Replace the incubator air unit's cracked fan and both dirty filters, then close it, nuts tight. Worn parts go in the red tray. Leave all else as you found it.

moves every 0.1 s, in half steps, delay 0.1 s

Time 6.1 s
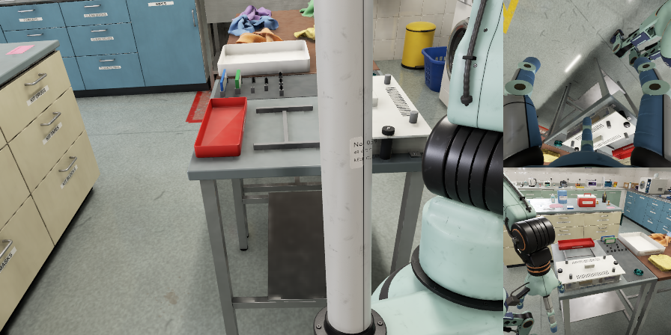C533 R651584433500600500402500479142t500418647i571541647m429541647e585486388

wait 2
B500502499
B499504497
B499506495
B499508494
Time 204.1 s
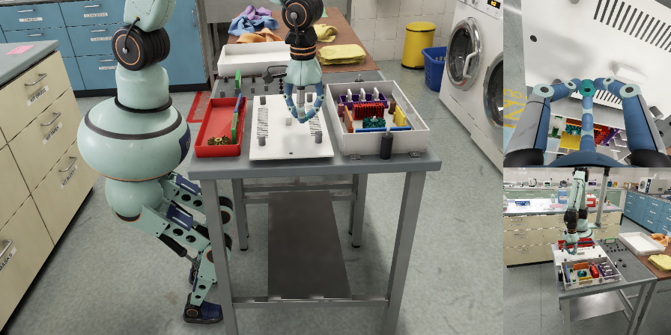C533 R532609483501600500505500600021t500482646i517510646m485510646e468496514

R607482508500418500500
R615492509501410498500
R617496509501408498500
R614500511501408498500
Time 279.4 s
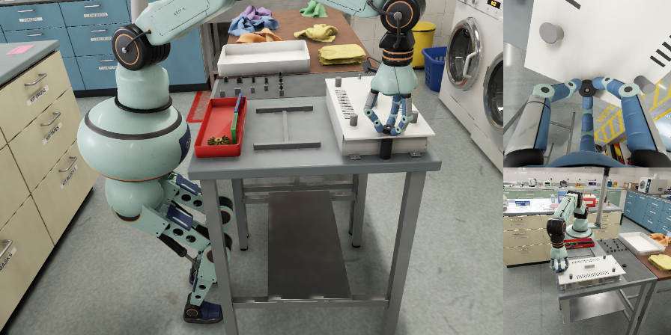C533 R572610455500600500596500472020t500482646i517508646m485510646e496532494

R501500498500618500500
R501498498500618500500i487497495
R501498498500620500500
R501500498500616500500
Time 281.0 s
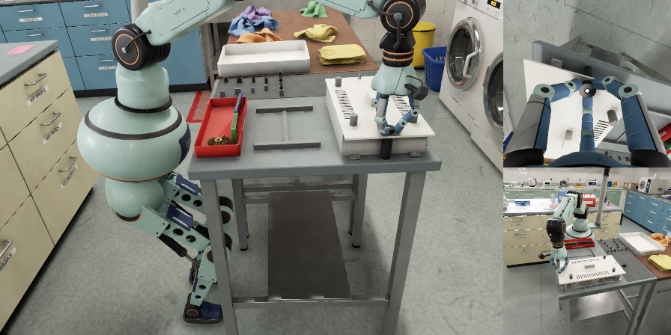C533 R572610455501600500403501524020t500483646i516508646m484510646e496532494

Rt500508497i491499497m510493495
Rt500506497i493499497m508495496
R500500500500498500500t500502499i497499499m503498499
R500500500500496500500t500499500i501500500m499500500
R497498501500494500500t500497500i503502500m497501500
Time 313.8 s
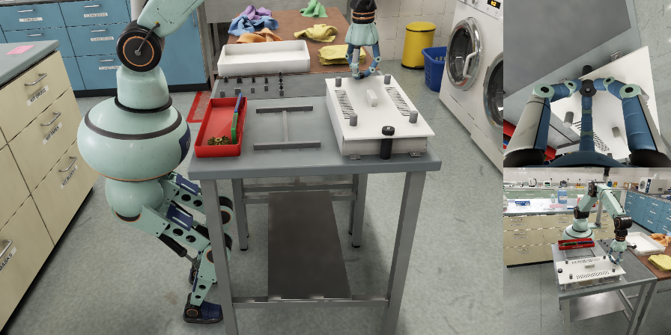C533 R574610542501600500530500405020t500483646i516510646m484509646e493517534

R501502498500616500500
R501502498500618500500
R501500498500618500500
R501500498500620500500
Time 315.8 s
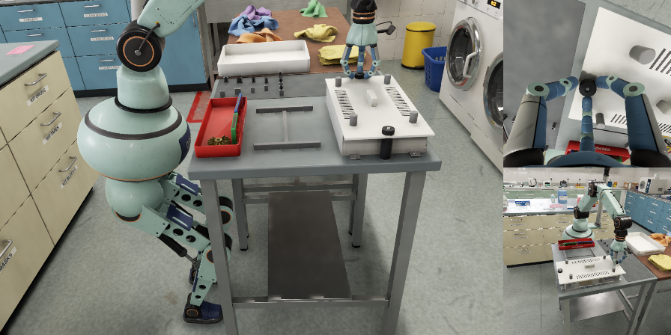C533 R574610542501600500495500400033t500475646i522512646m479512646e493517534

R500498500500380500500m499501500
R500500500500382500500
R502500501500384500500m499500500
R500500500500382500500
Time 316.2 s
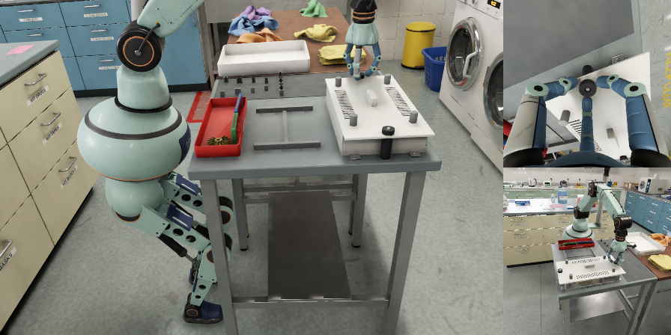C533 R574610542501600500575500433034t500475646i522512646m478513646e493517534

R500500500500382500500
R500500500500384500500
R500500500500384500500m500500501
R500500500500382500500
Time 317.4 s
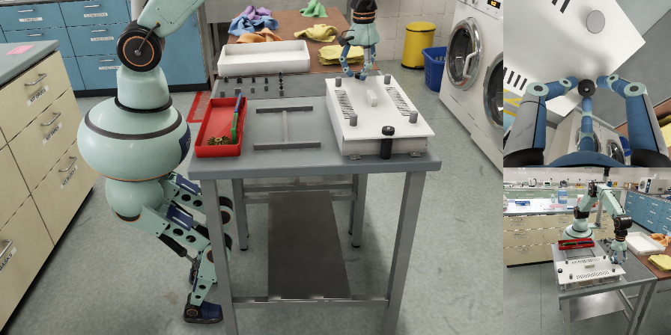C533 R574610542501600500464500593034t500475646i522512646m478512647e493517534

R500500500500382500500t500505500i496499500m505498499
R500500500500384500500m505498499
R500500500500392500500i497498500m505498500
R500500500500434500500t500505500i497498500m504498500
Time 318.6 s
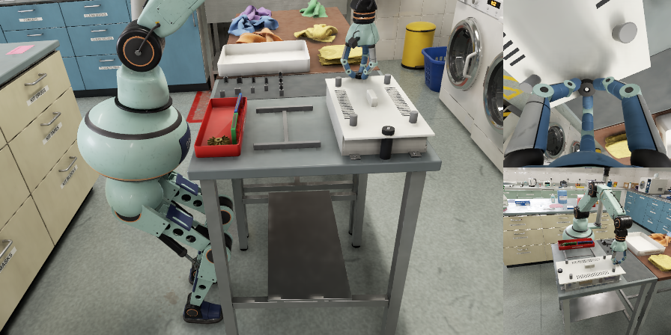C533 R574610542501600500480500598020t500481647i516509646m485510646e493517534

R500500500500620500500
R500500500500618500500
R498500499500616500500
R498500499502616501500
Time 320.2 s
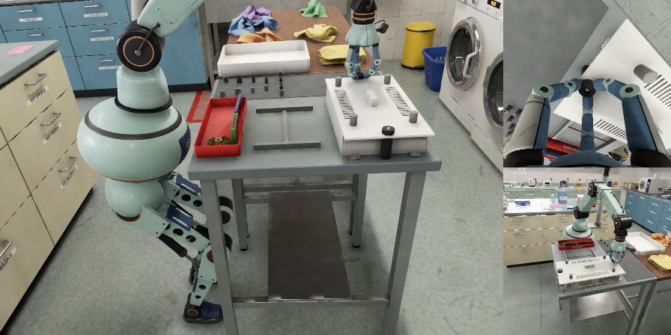C533 R574610542501600500486500401020t500482646i516510646m485510646e493517534

R500500500500618500500
R500498500500616500500
R502500501500608500500t500510496m509489495
R500500500500568500500
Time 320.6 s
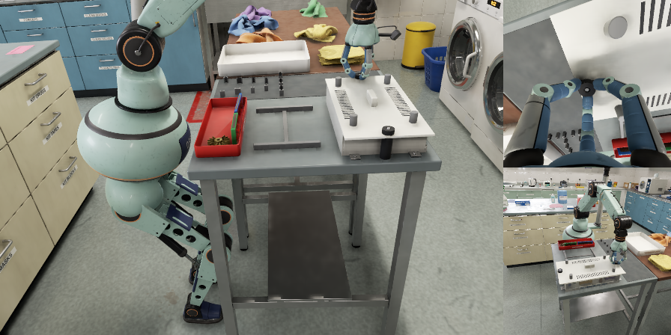C533 R574610542500600500414500448020t500482646i516509645m485510646e493517534

hold
R500500500500504500500
hold
hold
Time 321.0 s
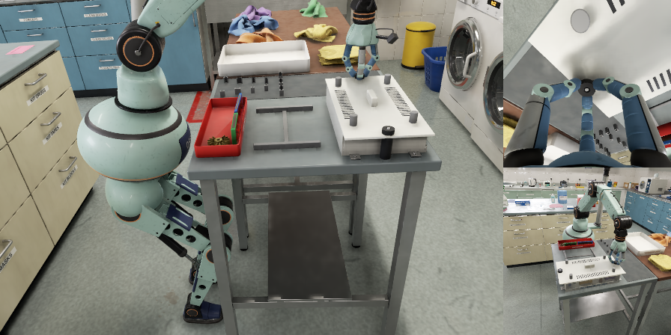C533 R574610542500600500406501467021t500481647i516509645m485509646e493517534

R502500501500498500500t500508497i494495497m507492496
R502500501500496500500t500503499i498498499m502497499
R500500500500494500500t500499500i501500500m499500500
R500500500500488500500t500497500i503501500m497501500
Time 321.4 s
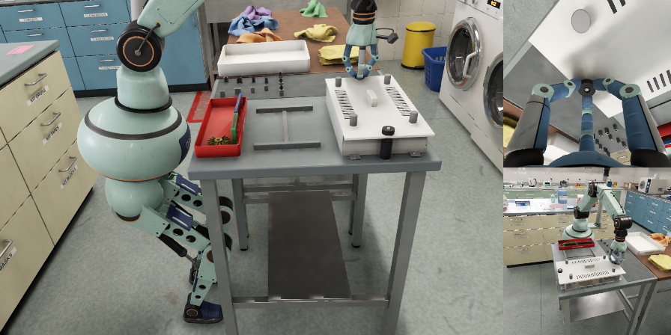C533 R574610542500600500407501464022t500481647i516510646m484510647e493517534

R500500500500448500500t500495500i504502500m496502500
R500500500500406500500t500494500i506503501m494503500
R500500500500386500500t500496500m496503500
R500500500500382500500i502501501
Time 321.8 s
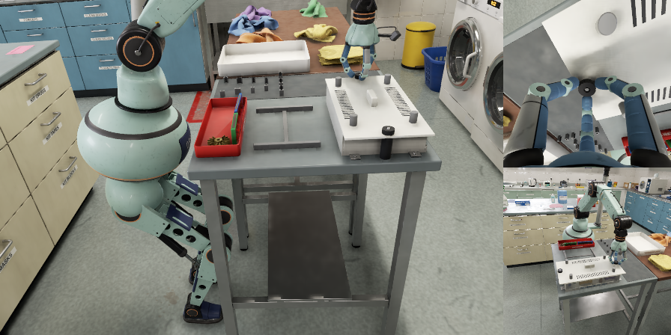C533 R574610542500600500434500425032t500475647i521512646m480512647e493517534

R500500500500382500500
R500500500500384500500
R500500500500382500500
R500500500500384500500
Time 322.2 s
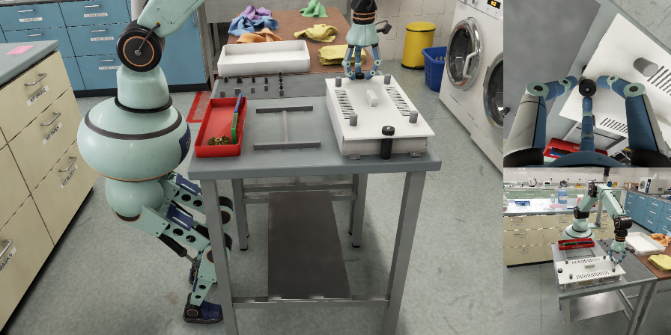C533 R574610542501600500529500404035t500474647i522513647m478513647e493517534

R500500500500386500500
R500500500500382500500
R500500500500382500500
R500500500500382500500
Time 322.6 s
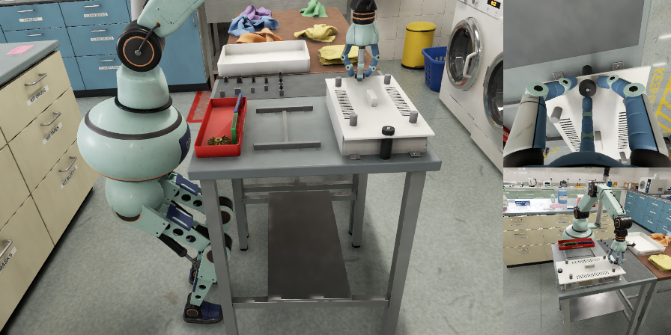C533 R574610542501600500593499462035t500474647i522513647m478513647e493517534

R500500500500384500500
R500500500500382500500
R500500500500384500500
R500500500499382502500
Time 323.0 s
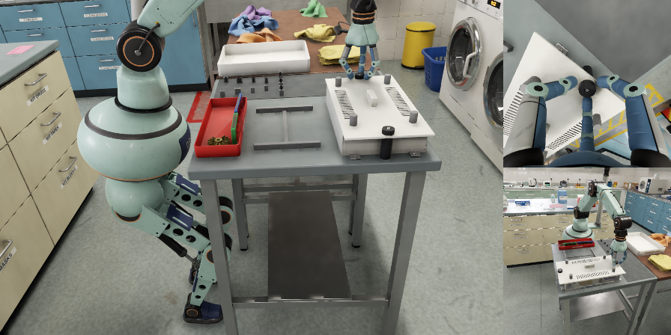C533 R574610542501600500593499538035t500474647i522513647m478513647e493516534

R500500500499382502500
R500500500500384500500
R500500500500382500500
R500500500500386500500
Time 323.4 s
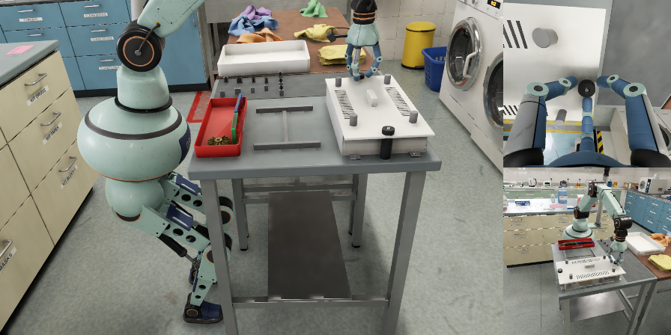C533 R574610542500600500528500596035t500474647i522513647m478513647e493517534

R500500500500384500500
R500500500500382500500
R500500500500384500500
R500500500500384500500t500506500i495497500m504497500
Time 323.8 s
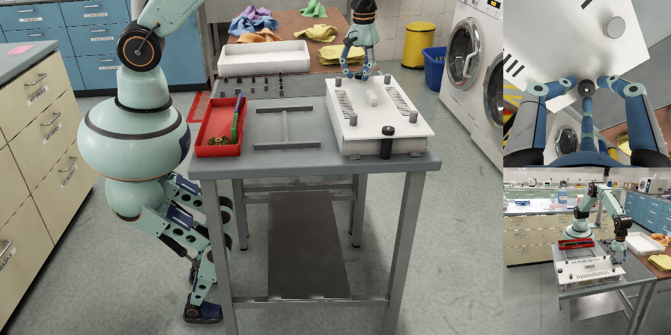C533 R574610542500600500443500582035t500474647i522513647m478513647e493517534

R500500500501382498500
R500500500501392498500t500506500i495497500m504497500
R500500500500434500500t500506500i495497500m504497500
R500500500500486500500t500501500i495497500m504497500
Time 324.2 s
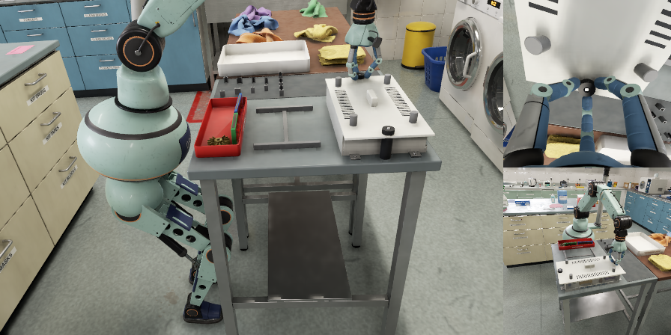C533 R574610542501600500401501513024t500480647i517510647m482510647e493517534

R499500502500546500500i499499499m504497500
R499500502500594500500t500505498i496497497m503498498
R502502501500614500500t500509496i490496495m507496496
R500502500500616500500t500513495i485494493m510493494
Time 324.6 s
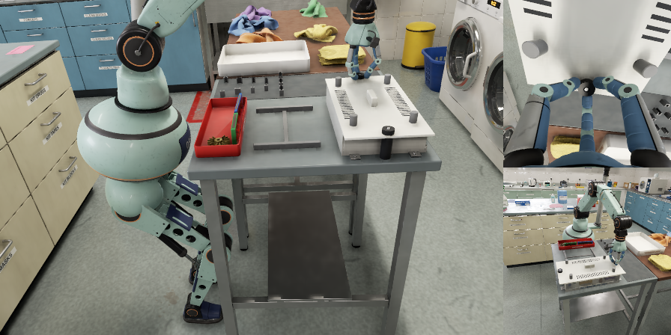C533 R574610542501600500417501555022t500480647i517509647m484510647e493517534

R500500500500620500500t500512495i484493493m511492494
R500500500500616500500i485493493
R500500500500618500500i486493493
R500500500500618500500
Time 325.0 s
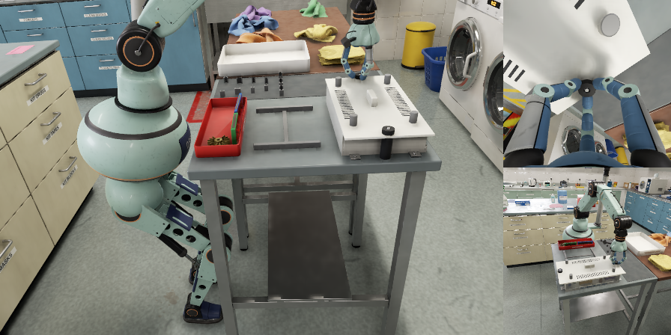C533 R574610542501600500502500600020t500482647i516509647m485510646e493517534

R500500500502620501500
R500500500502620501500
R500500500500618500500
R500500500500618500500
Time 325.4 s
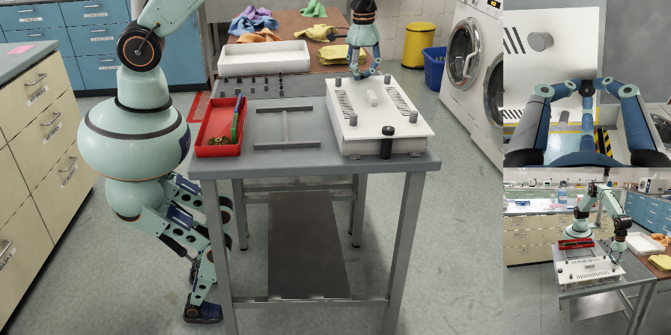C533 R574610542501600500579499561020t500482647i516509647m485510646e493517534

R500500500500620500500m511491494
R500500500500618500500
R500500500500618500500
R500500500500618500500
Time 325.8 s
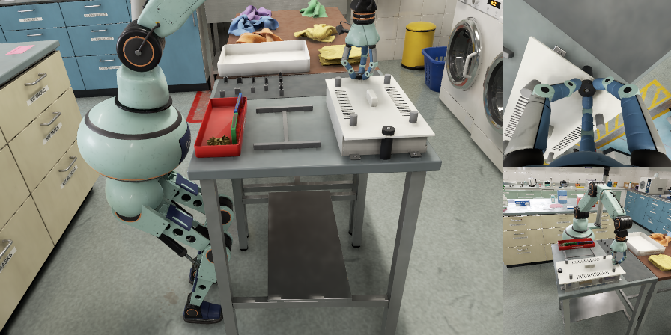C533 R574610542501600500597499476020t500482647i516509647m484510646e493517534

R498500499500618500500
R498500499500616500500
R500500500500618500500
R498500499500620500500
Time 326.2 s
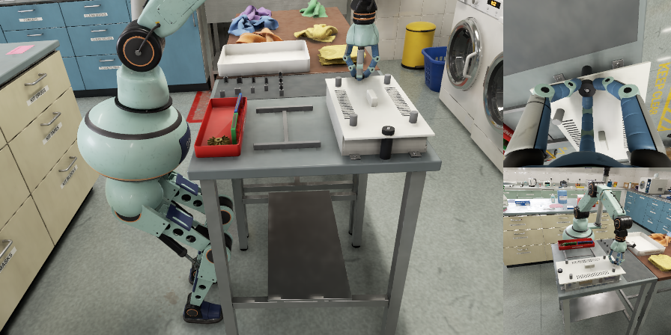C533 R575610542500600500551500414020t500482647i516509647m484510646e493517534

R497500501500618500500
R499500502500616500500
R497500501500618500500i486493493m510490493
R497500501500620500500
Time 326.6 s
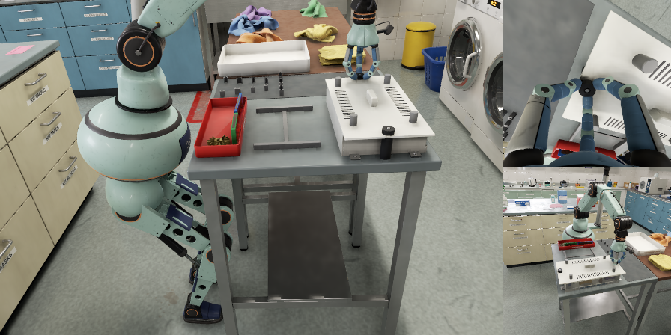C533 R575611542500600500465500406020t500482647i516509647m485510646e493517534

R499500502500618500500
R499500502500610500500
R499500502500568500500
R499500502500524500500
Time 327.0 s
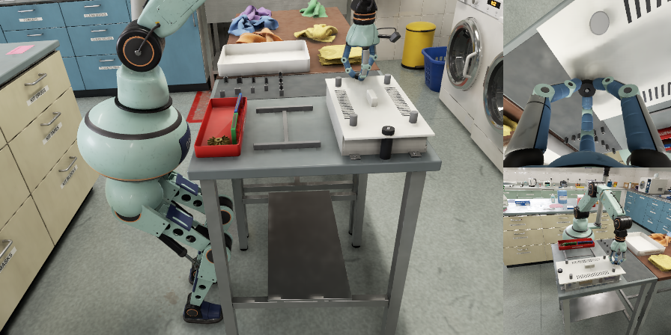C533 R574611542501600500407501462020t500482647i516509647m484509646e493517534

hold
hold
R499498502500496500500t500508497i489495495m508493496
R499498502500494500500t500503499i496498499m503497499
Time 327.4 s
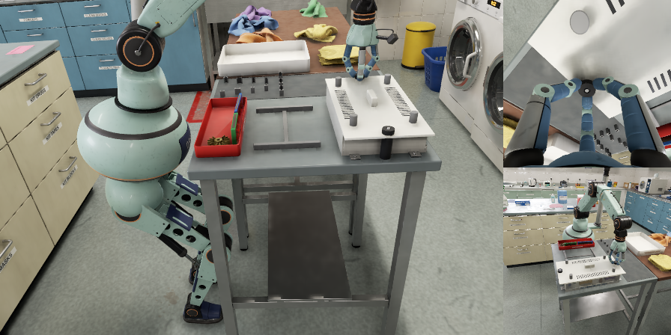C533 R574611542501600500406501466021t500482647i516509647m484509646e493517534

R499498502500494500500t500499500i501500500m499501500
R499498502500486500500t500497500i503501500m497502500
R499498502500446500500t500495499i504502499m496502499
R500500500500404500500t500494499i505503499m494503500
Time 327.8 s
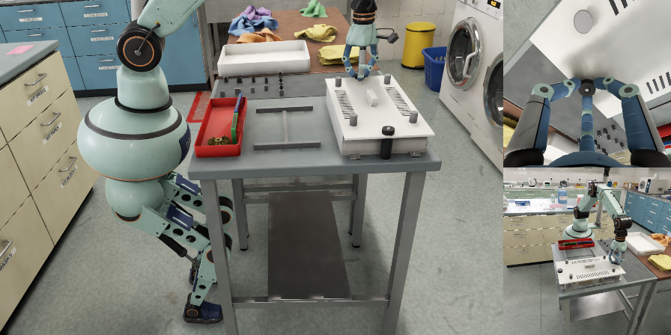C533 R574610542501600500410501456026t500479647i518511647m482511646e493517534

R500500500500388500500m496502500
R500500500500386500500t500498500i502501500
R500500500500384500500
R500500500500382500500
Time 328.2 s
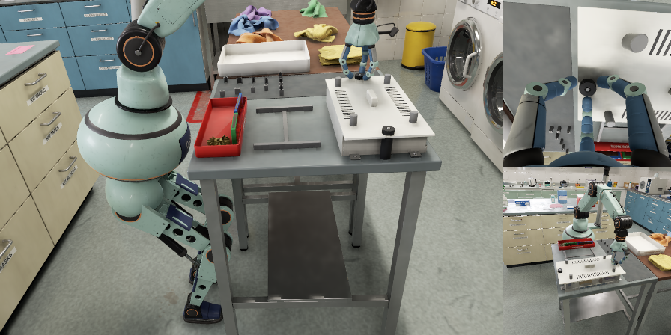C533 R574610542501600500484500401035t500474646i522513646m478513646e493517534

R500500500500384500500
R500500500500384500500
R500500500500384500500
R500500500500382500500
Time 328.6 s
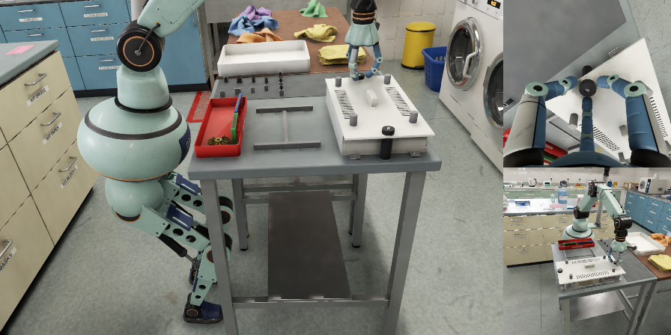C533 R574610542501600500558500419035t500474646i522513646m478513646e493517534

R500500500500382500500
R501500498500386500500
R501500498500384500500
R500500500500384500500
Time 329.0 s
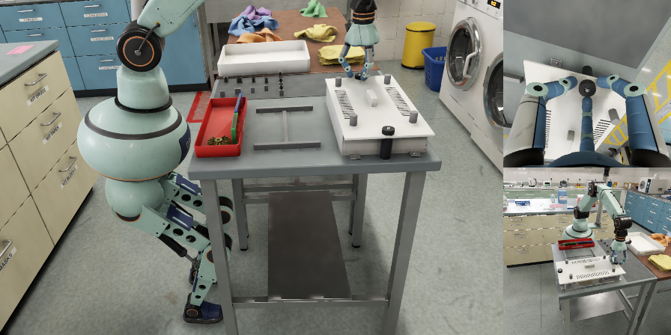C533 R574610542501600500600499506035t500474646i522513646m478513646e493517534

R500500500500384500500
R500500500500382500500
R500500500498382499500
R500500500498384499500
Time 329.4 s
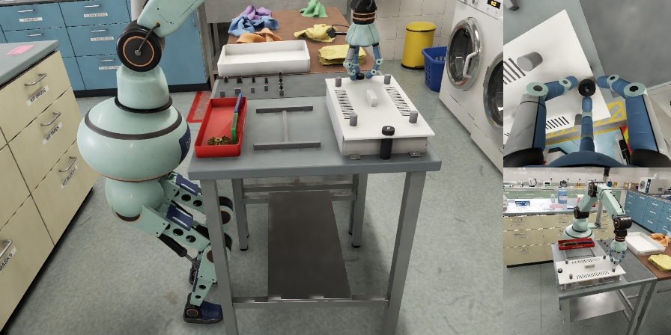C533 R574610542501600500558499581035t500474646i522513646m478513646e493517534

R499500502500382500500
R500502500499384502500
R500500500500386500500
R500500500500382500500
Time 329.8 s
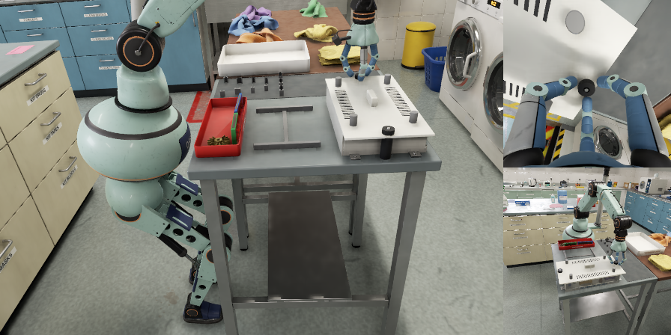C533 R574610542500600500484500599035t500474646i522513646m478513646e493517534

R500500500500384500500
R500500500500382500500t500505500i496498500m503498500
R500500500500382500500
R500500500500390500500t500505500i496498500m503498500
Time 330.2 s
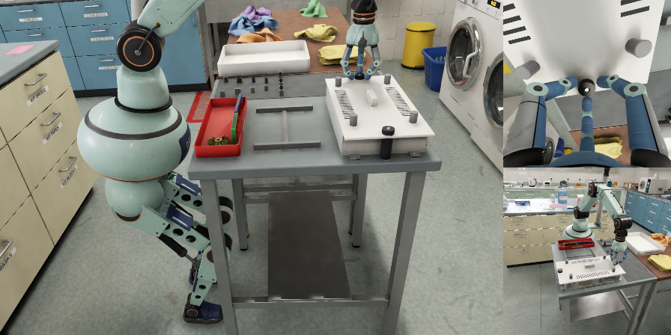C533 R574610542500600500413500549032t500477647i521512647m479512646e493517534

R500500500501434498500t500505500i496498500m504498500
R500500500501486498500t500500499i496498500
R500500500500548500500t500499500i496498500m504498500
R500500500500594500500i500499500m504498500
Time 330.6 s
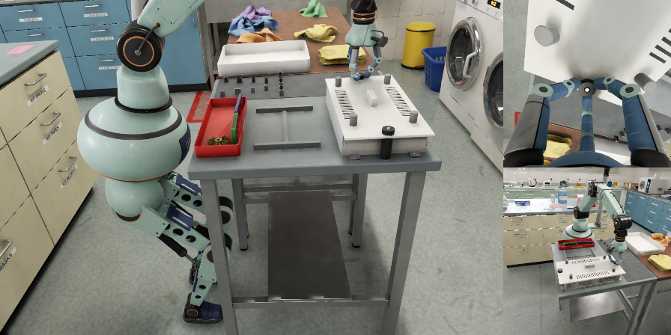C533 R574610542501600501404501527024t500479646i517509647m483510646e493517534

R500500500500614500500i500501499m501499500
R500500500500616500500t500504499i493498497m504497498
R500500500500618500500t500507497i488495495m508494495
R500500500500620500500t500510496i486492494m511491494
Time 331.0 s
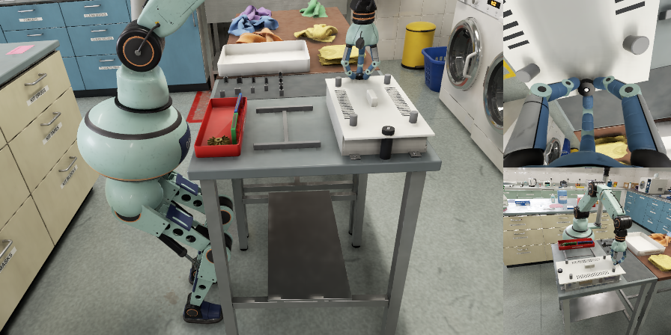C533 R574610542501600500449500586022t500479647i516509646m485511647e493517534

R500500500500618500500i488493494m511491493
R501500498500616500500
R501500498500618500500m511492494
R501500498502620501500
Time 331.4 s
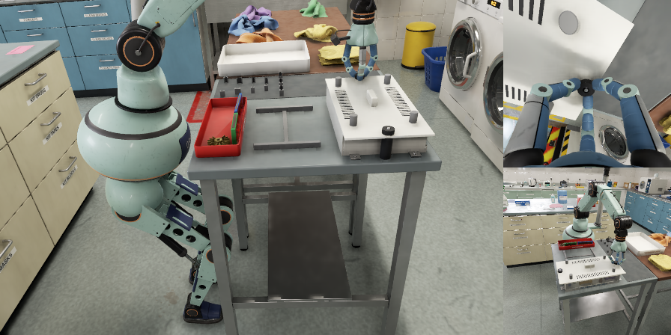C533 R574610542501600500535500594020t500480646i514509646m485510646e493517534

R499500497502620501500
R499500497500618500500
R498500499500616500500
R498500499500620500500
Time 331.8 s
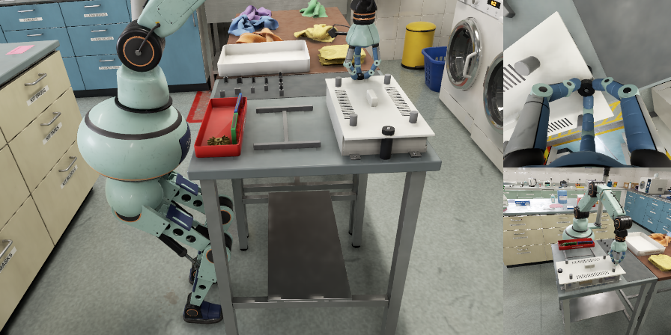C533 R575611542501600500595499530020t500481646i515509646m485511646e493517534

R498500499500616500500
R498500499500618500500
R497500501502616501500
R497500501502618501500
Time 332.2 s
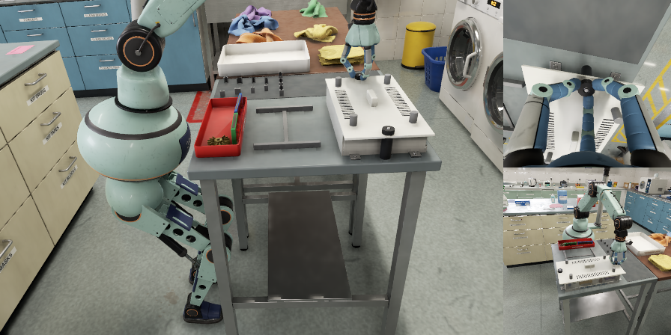C533 R575611542501600500583499445020t500481646i515509646m485511646e493517534

R497500501500618500500m510490494
R497500501500616500500
R497500501500618500500
R499500504500620500500
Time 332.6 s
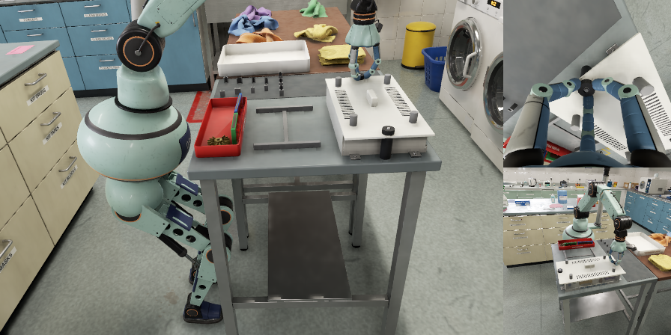C533 R575611542501600500497500400020t500481646i515509646m485510646e493517534

R499500504500616500500
R499500504502620501500
R499500502502616501500
R499500502500610500500
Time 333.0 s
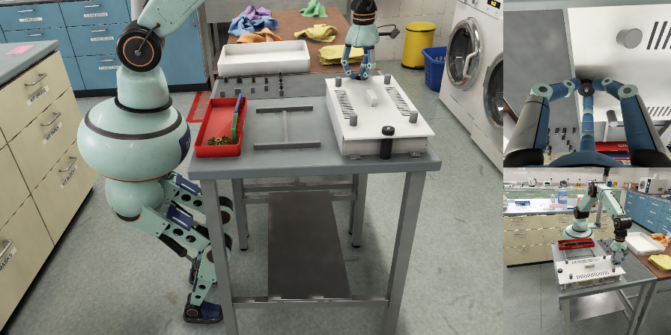C533 R574611542501600501427501431020t500481646i515509646m485511646e493517534

R501500504500568500500
hold
R501500503500502500500
hold
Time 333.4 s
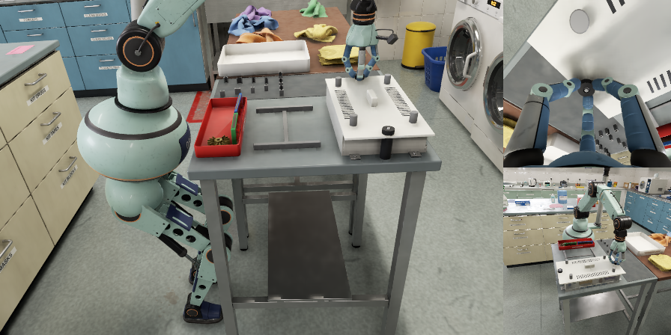C533 R574611542501600500406501467020t500481646i515509646m485510646e493517534

Rt500506497i492494496m507493496
R501498503500498500500t500502499i497498499m502498499
R501498503500496500500t500499500i501501500m499501500
R501500503500494500500t500497500i503502500m497502500
R501500503500486500500t500495500i504502500m496502500
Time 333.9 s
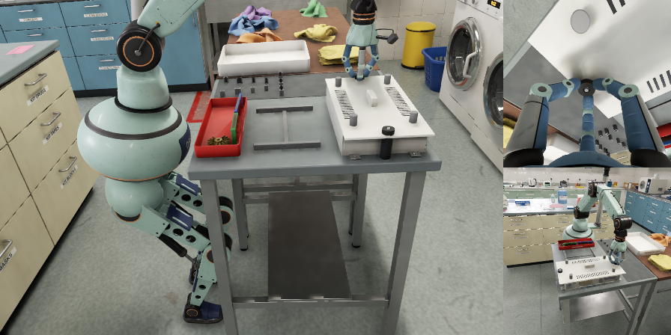C533 R574611542500600500407500463025t500478646i517511646m484512646e493517534

R500500500500446500500
R500500500500404500500t500498500
R500500500500388500500i502501500m498501500
R500500500500386500500i502501500m498500500
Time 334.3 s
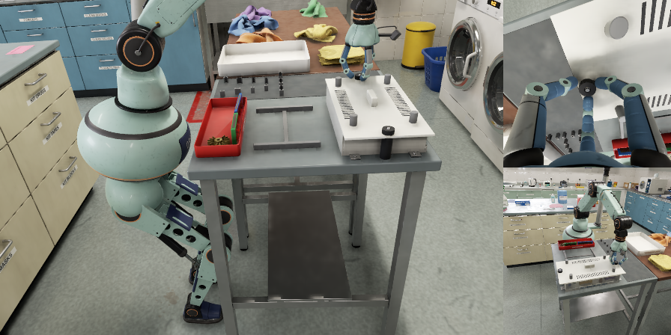C533 R574611542501600500443500418031t500475646i520512647m481513646e493517534

R500500500500384500500i502501500m498500500
R500500500500382500500t500499500m498499500
R500500500500382500500
R500500500500386500500i501500500
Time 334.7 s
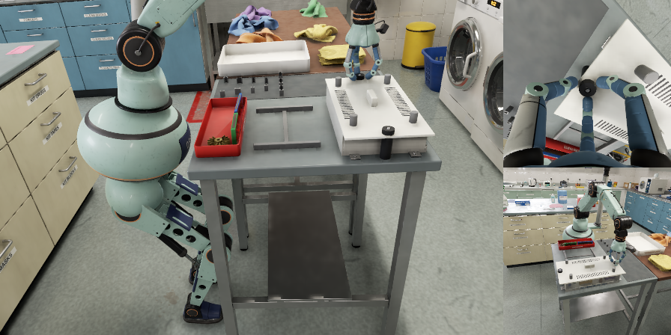C533 R574611542501600500538500408034t500474646i521513647m478513646e493517534

R500500500500384500500
R500500500500382500500
R500500500500384500500
R500500500499384502500
